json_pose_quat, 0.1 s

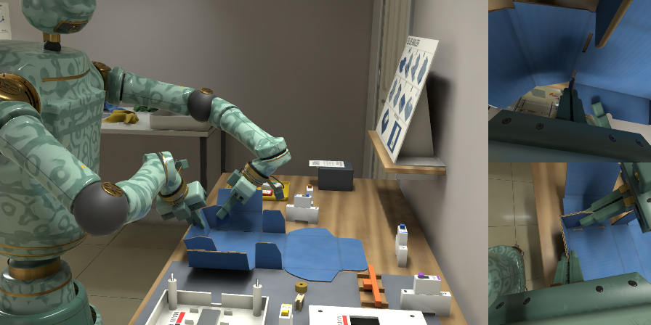R 422 33 44, 32 51 -80, 93 1 38, 3. L 470 105 50, -62 -1 -79, 1 -100 0, 2. Base. Camera 679 -1213 533, -11 96 -25, 99 12 1
{"right": {"position": [0.422, 0.033, 0.044], "rotation": [0.052, -0.632, -0.708, -0.312], "gripper": 0.003}, "left": {"position": [0.470, 0.105, 0.050], "rotation": [0.004, 0.945, 0.004, -0.326], "gripper": 0.002}, "base": [0.000, 0.000, 0.000]}

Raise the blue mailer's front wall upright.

{"right": {"position": [0.421, 0.033, 0.043], "rotation": [0.054, -0.632, -0.708, -0.312], "gripper": 0.000}, "left": {"gripper": 0.020}}
